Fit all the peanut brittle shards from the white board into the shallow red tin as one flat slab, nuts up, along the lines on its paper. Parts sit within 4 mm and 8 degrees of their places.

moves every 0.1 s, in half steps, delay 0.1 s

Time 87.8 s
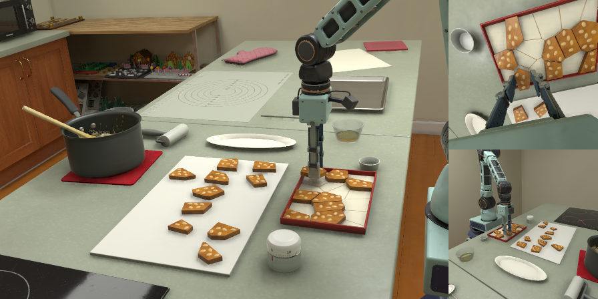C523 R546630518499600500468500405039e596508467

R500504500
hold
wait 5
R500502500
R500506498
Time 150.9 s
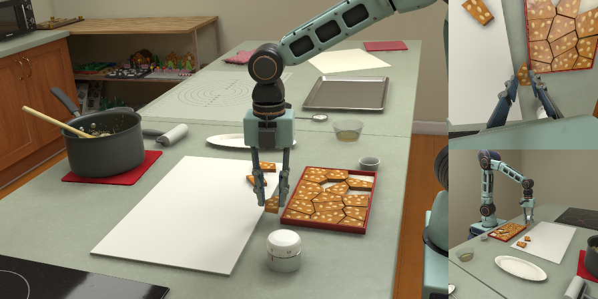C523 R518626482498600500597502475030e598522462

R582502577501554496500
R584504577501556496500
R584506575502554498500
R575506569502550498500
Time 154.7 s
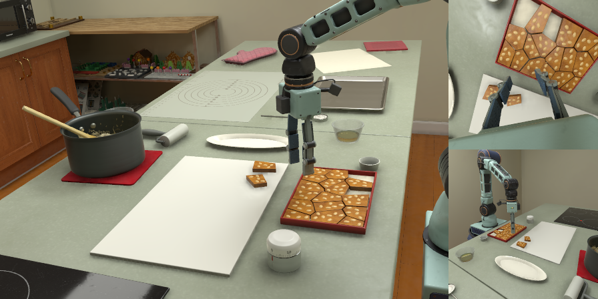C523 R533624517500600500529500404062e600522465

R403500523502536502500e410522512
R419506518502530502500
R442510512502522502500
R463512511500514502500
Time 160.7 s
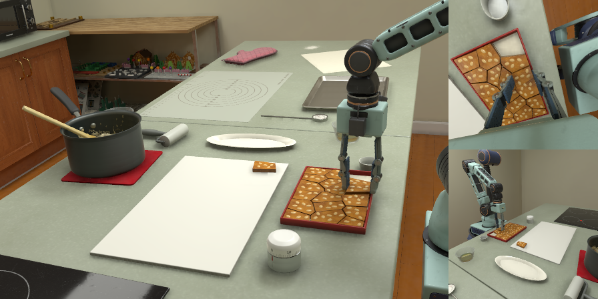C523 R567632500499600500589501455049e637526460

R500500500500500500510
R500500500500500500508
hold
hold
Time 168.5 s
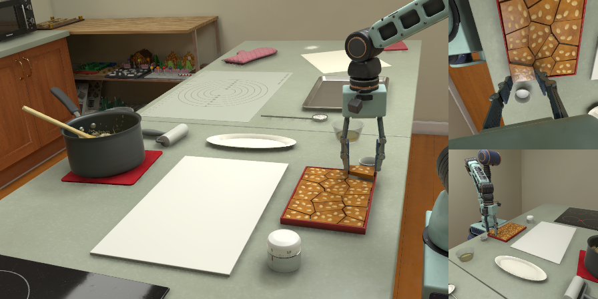C523 R574630521500600500402500521059e629524463

R500512502
R498510500
hold
hold
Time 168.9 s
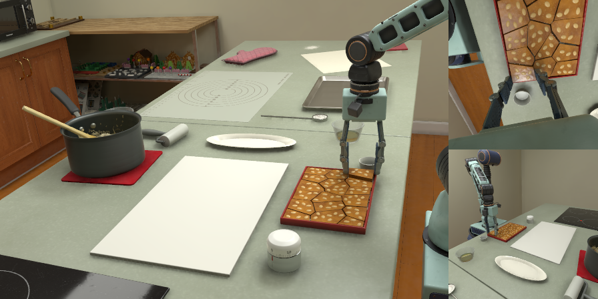C523 R573632521500600500402499522059e628524463

hold
R500500500500500500510
R500500500500500500508
hold
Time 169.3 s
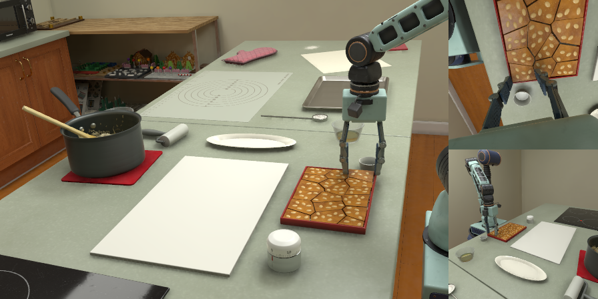C523 R573632521499600501402499522065e628524463

hold
R500494500
R500480500
R493462496500508500540
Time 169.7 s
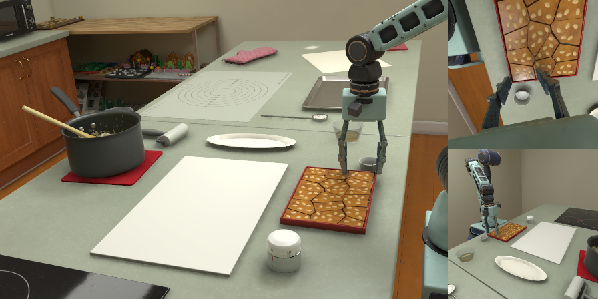C523 R573631521500600500402499522067e628524463

R478446489500520500540
R459442481500534500540
R442444474500548500540
R433452470498556500532
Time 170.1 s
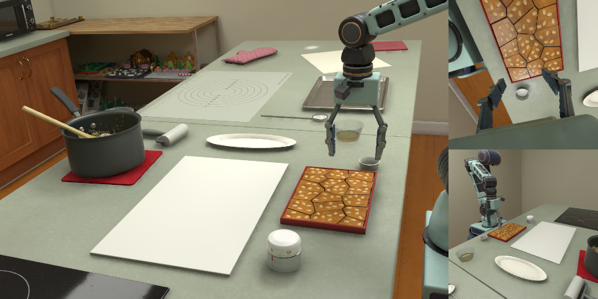C523 R565618517499600501411499545107e629524461

R429460469498558500500
R436470472500554500500
R446482474500546502500
R456492478498538502500
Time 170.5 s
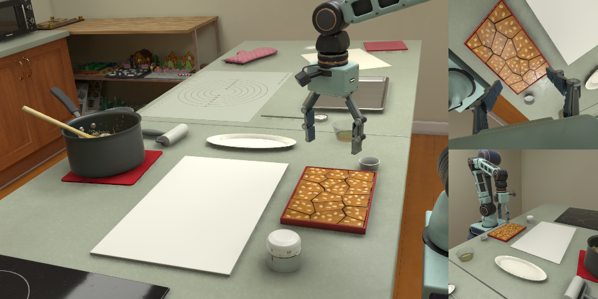C523 R553612511500600501432499574117e623523461

R468504485498526502500
R483510492500514502500
R493508496
R498506500
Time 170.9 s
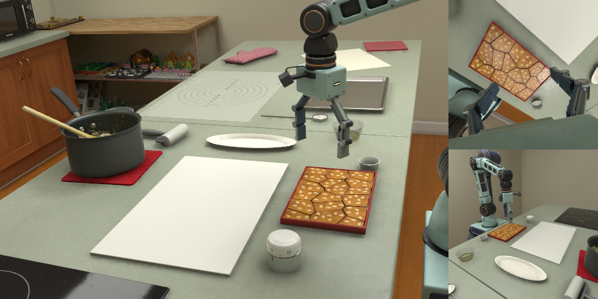C523 R547612508499600500446499584126e618522461

R500504502500500500500
hold
hold
hold
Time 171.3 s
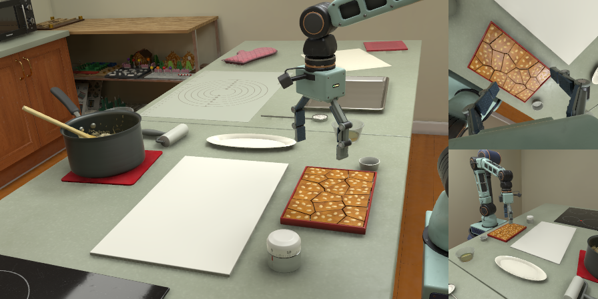C523 R546613508499600500446499584125e618522461

hold
hold
hold
hold
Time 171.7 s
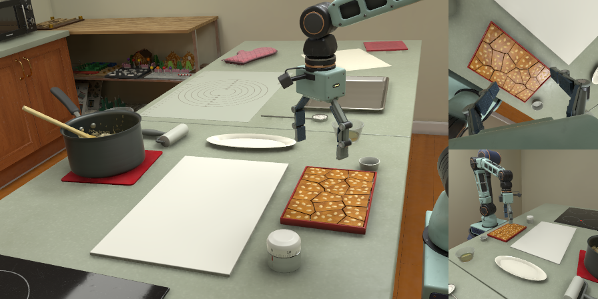C523 R547613508499600500446499584125e618522461

hold
hold
hold
hold
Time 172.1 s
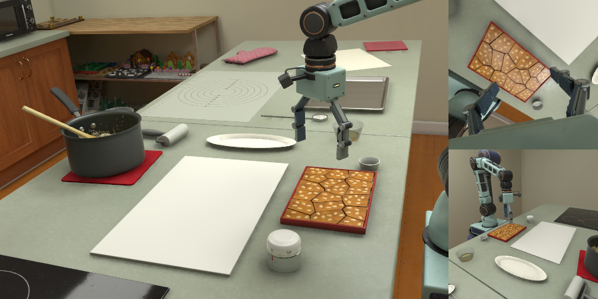C523 R547613508499600500446499584125e618522461

done
